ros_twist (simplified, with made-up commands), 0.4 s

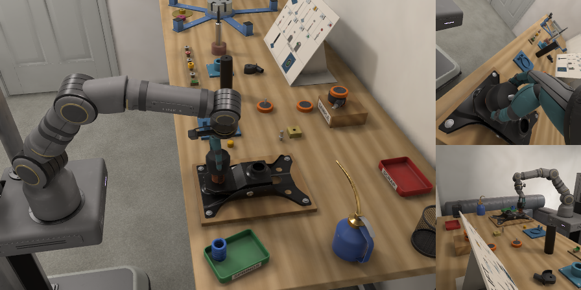R 505 -44 124, 0 -21 -98, 2 98 -21, 57, tips 14 4 105, 21 73 105, 6 74 105. Base. Camera 392 -816 817, 11 76 -64, 99 -15 -1

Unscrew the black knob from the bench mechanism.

twist: {linear: {x: 0.001, y: 0.001, z: 0.000}, angular: {x: 0.02, y: 0.00, z: 1.56}}
gripper: {position: 0.061}
thumb: {thumb_x: 0.004, thumb_y: -0.040, thumb_z: 0.000}
index: {index_x: 0.004, index_y: 0.026, index_z: 0.000}
middle: {middle_x: 0.000, middle_y: 0.024, middle_z: 0.000}
cmd_vel: {linear: {x: 0.000, y: 0.000}, angular: {z: 0.000}}
